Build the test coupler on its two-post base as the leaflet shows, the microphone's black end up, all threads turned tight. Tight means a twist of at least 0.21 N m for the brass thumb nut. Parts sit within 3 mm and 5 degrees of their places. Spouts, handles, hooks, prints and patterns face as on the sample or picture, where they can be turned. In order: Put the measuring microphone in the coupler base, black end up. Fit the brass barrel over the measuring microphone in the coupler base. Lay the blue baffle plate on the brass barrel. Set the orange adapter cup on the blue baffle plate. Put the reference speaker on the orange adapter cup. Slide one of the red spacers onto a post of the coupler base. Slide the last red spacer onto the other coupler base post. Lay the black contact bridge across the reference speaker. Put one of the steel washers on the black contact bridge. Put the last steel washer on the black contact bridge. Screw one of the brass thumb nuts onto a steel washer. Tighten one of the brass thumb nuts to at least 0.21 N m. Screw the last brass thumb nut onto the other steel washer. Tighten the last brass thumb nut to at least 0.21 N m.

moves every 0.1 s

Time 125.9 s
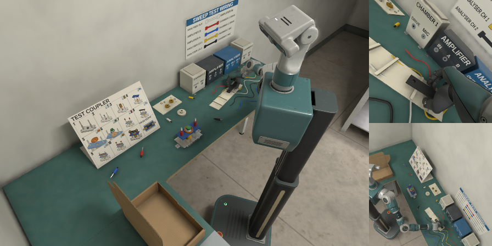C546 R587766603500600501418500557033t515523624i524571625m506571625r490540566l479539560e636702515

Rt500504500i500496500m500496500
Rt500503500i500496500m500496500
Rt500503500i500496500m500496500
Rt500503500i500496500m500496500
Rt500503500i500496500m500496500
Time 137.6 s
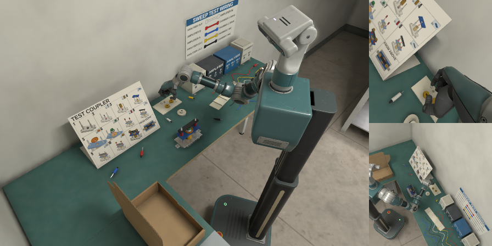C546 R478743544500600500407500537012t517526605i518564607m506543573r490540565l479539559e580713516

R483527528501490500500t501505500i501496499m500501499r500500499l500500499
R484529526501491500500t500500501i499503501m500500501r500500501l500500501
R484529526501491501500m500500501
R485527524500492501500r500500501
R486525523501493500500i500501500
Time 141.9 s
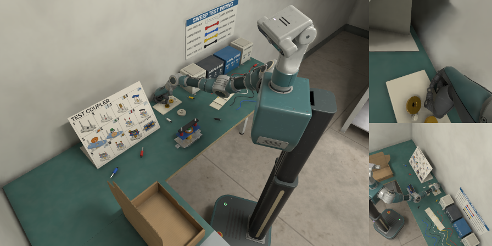C546 R466772565500600501402500517003t518533606i519558608m506544566r490540559l479540553e555701517

R502491499
R501489499
R502488495m500501499r499502499
R505487487
R509486477500499500500
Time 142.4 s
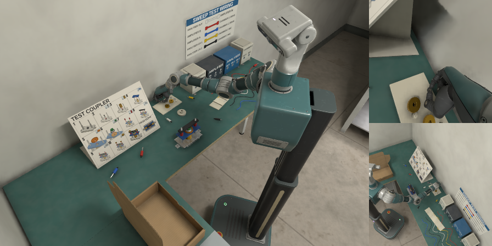C546 R467767562500600501401500517003t518533606i519558608m506545564r490542557l478541552e560704518

R513484465500498500500
R516482456500497500500
R518482452500496500500
R518481451499496500500
R517481451499495500500
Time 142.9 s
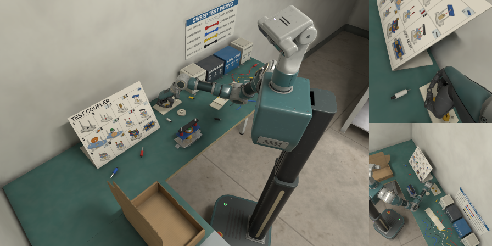C546 R475757539500600501401499511003t518533606i519558608m506545564r490543557l478541552e577713516

R517481451500495500500
R517482450500495500500
R517481450499495500500
R517481451499494499500
R517481451499494499500
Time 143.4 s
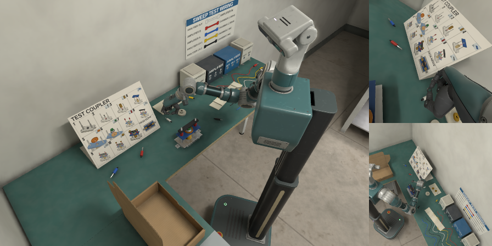C546 R484748513500600501400500501003t517533606i519558608m506545564r490543557l478541552e588717512

R518482451500495500500
R517482452500496500500
R516483454500496499500
R514485461
R511488469499498500500
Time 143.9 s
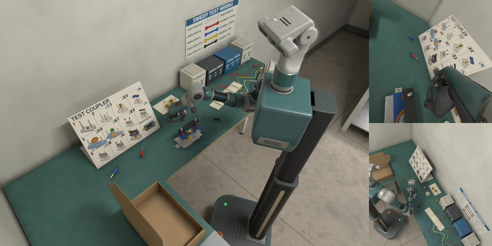C546 R492739490500600501400500495003t517533606i519558608m506545564r490543557l478541552e591720508

R507492480
hold
R501499498
hold
hold
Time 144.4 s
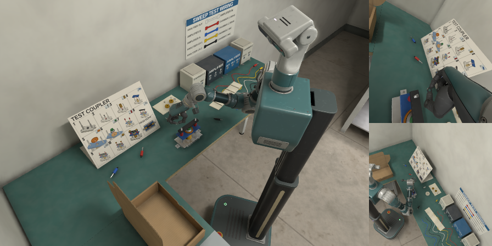C546 R493738487499600500400499494003t517533606i519558608m506545564r490543557l478541552e591721506

R507501493501500500500
R513502488
R515505487501500500500
R512507490
R507508494
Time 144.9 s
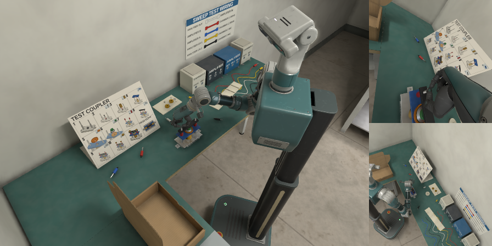C546 R498740482499600502400500494003t517533606i519558608m506545564r490543557l478541552e596722505

R502506497
R500506498
R500506499
R501507499
R501507499
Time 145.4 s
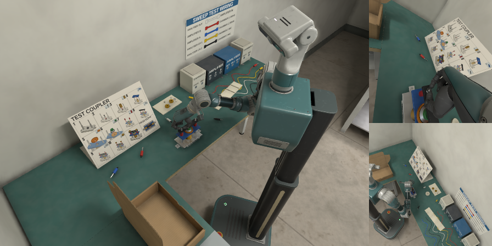C546 R498744482500600502400500494003t518533606i519558608m506545564r490543557l478541552e598722504

R501506499
R500505499
hold
hold
hold
Rt500503499i500497499
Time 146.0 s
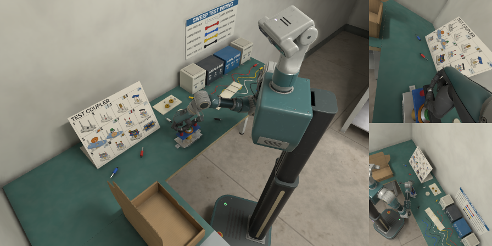C546 R498746482499600502400499494003t518533606i519558608m506545564r490543557l478541552e598723503

R501500499t500501500i500499500
Rt500499500i500501500
Rt500498500i500502500
Rt500497500i500503500
Rt500497500i500503500
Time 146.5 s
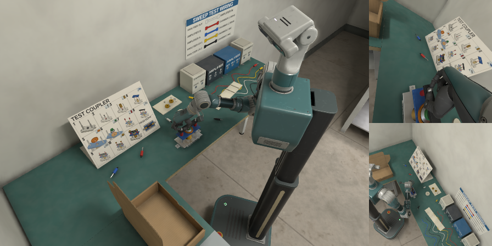C546 R498746482499600502400500494006t518531606i519559607m506545564r490543557l478541552e598723503

Rt500495500i499507500m500500502r500499501l500500501
Rt500495500i499508500m500499505r500498503
Rm500499507r501498504l501497503
Ri499504500m500500506r500499506l501498505
Rt500501500i499501501m500500506r500500506l501499506
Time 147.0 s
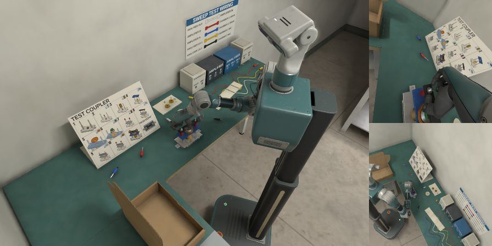C546 R498746482500600502400500494015t518526606i518568607m506544571r490540562l479539556e598723503

Rt500504499i500497499m500500503r500500503l500501503
Rt500509497i501491497m500500498r500501499l500501499
Rt501513495i502487495m500500497r500500497l501500497
Rt501510497i502491497m500500497r500500497l501500497
R500499500t500492503i499507503m500500502r500500502l500500502
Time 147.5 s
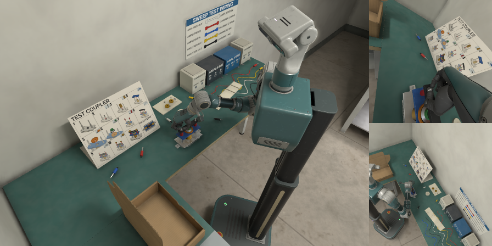C546 R498746482500600502400500494000t518536603i519556603m506543571r490540562l479539556e599723503

R498496508t499489504i498511505r500500502l500500502
R497493519501501500500t499489503r500500502
R497490530500507500500t499497501i499503501m500500502r500500502l500500502
R497489537500513500500
R496488539500517500500
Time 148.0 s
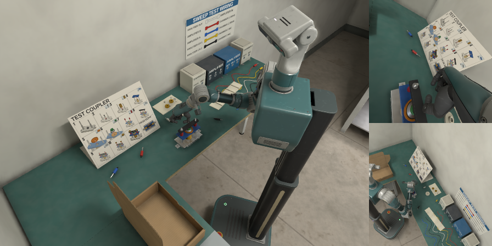C546 R497742494500600502400500504014t517526607i517567608m506543574r490540566l479539560e598720507

R496489539500518500500
R496491538500519500500
R496493537501519500500
R496495536501519500500
R496498535500519500500
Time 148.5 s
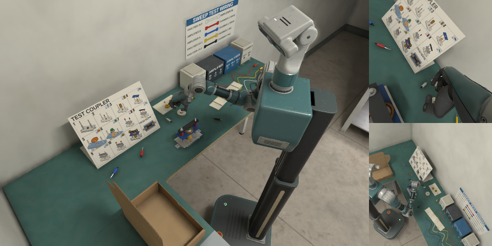C546 R495738515500600501407500537014t517526607i517567608m506543574r490540566l479539560e594720508

R496500534500519500500
R496502533501520500500
R497505533501520500500
R497507533501519500500
R497509532500519500500
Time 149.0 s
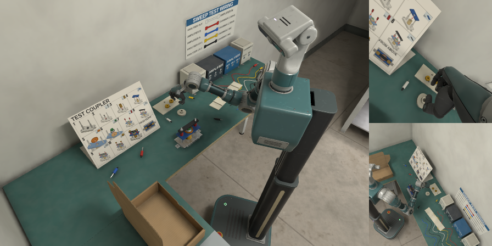C546 R492740534501600501426500567014t517526607i517567608m506543574r490540566l479539560e588720507

R496511531500519500500
R496513530501519500500
R497515530501519500500
R497518530501519500500
R497519530501519500500
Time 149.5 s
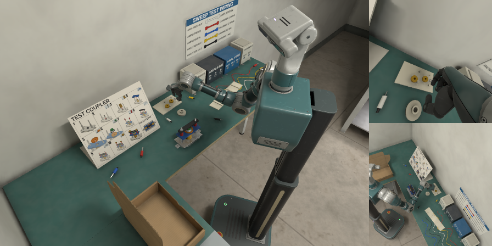C546 R491748551501600500454500589014t517526607i517567608m506543574r490540566l479539560e579720505

R496521531501519500500
R497522532500519501500
R497522533500518501500
R497521532501517500500
R497518527501512500500
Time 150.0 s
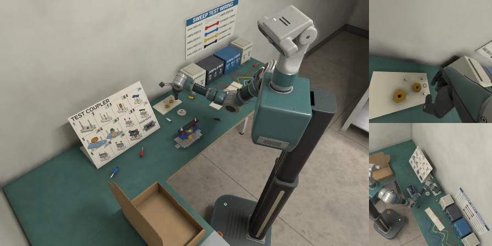C546 R489760568501600500486500599014t517526607i517567608m506543574r490540566l479539560e567716505

R498514520501506500500
R500507511
hold
hold
hold
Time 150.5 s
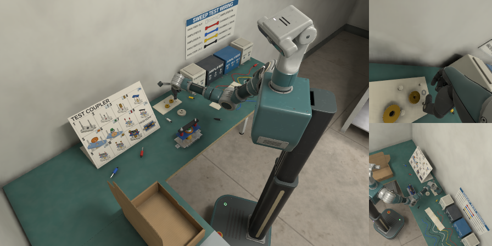C546 R488764574501600500491500600014t517526607i517567608m506543574r490540566l479539560e563714507

R501507500
R501515500500500501500
R500516499
R501512499
R501509499
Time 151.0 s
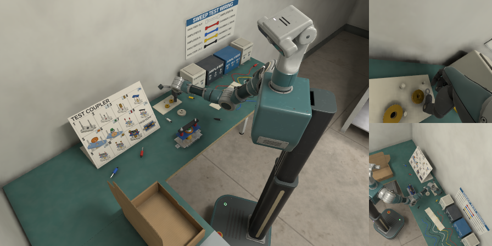C546 R488770575500600500491500600014t517526607i517567608m506543574r490540566l479539560e563714506

R501507499
R501505499
hold
Rt500501499
hold
Rt500503499i500497500
Rt500505500i501495500
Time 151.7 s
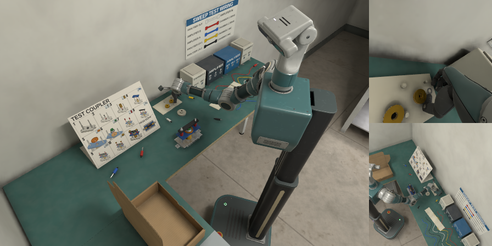C546 R488772575500600500491500600013t518527606i517567608m506543574r490540566l479539560e562714506

hold
Ri500495500
Ri500496500
Rt499502500i500495500
Rt499503500
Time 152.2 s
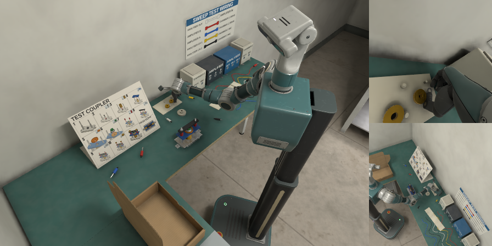C546 R488772575500600501491499600005t518532606i518561607m506543574r490540566l479539560e562714506

Rt499503500i500495500
Rt499504500
Rt499500500i500499500
Rt500502498i501498498m500500499r500500499l500500499
Rt500503497i501496497m500500497r500500497l501500497
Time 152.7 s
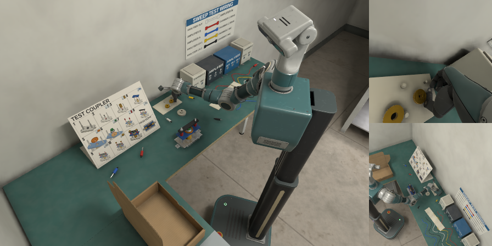C546 R488772575500600500491500600003t518533606i519559607m506543574r490540566l478539559e562714506

R501500498i501496498
Rm500500497r500500497l501500497
Rm500500497r500500497
Rm500500497r500500497l500500498
hold
Rm500500497r500500497l500501498
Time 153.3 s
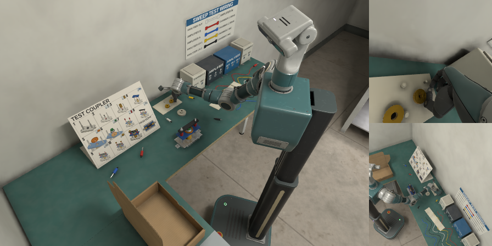C546 R488772575500600500491500600003t518533606i519559608m506544568r490540561l479539555e562714506

R501496498
R501493498
R501490499t499503499m500501498r500501499l500501499
R501489499t500501499i500497499m500501499r499502500
R504487494m500500501l500500501
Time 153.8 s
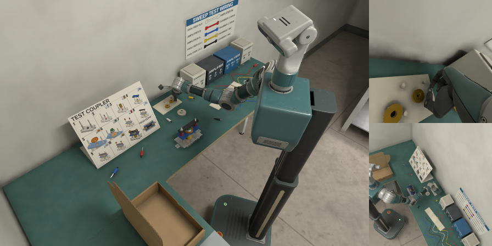C546 R488769574500600500491500600003t518533606i519559608m506544565r490541558l478541553e563714506

R509485487t500502499r500500501
R516484477500497500500m500500502r500500501
R522482469500494500500e534516494
R526481464500492500500e540515493
R528479462500491500500i501496498r500500501e540513492
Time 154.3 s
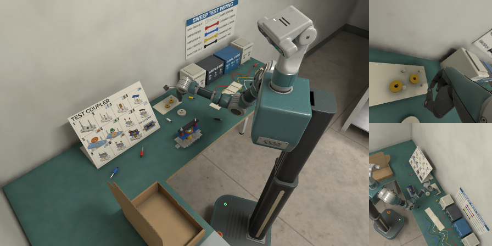C546 R497761562500600501484499599003t518533606i518559608m506544567r490542560l478541554e578721503

R528479460500490500500t500503499e539510491
R527479460500490500500m500500499r500500499
R527479460500489500500t500504498i500495498l501500499
R527479459499489499500m500500498r500501498
R525479458499489499500l500501498
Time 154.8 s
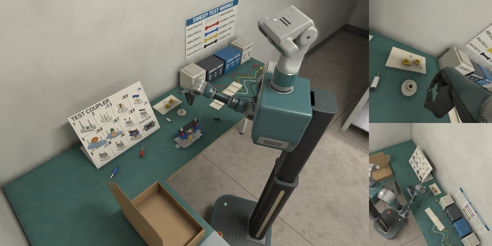C546 R511750541499600501466499594003t518533607i518558608m506544566r490542559l479540553e598725497

R522480457500489500500
R519482455500489500500e525500493
R516483453499490499500e519500494
R510484454499491499500
R504487457500493500500
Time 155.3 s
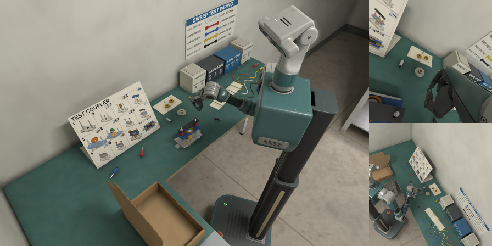C546 R520740518500600501449499586003t518533607i518558608m506544565r490542558l478541552e609726493

R500491464500495500500
R498494474i501496498m500500499r500500499
R498497486t500502499i500497498m500500501r500499500l501499501
R499499495r500499501l501499502
Rm500500502r500499502
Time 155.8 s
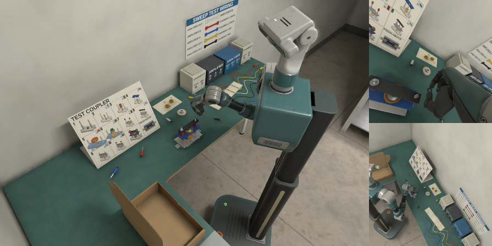C546 R519738507500600501445499584003t518533607i518558608m506544566r490542558l479541553e608727489

Rm500500502
hold
hold
R499501490
R497502482
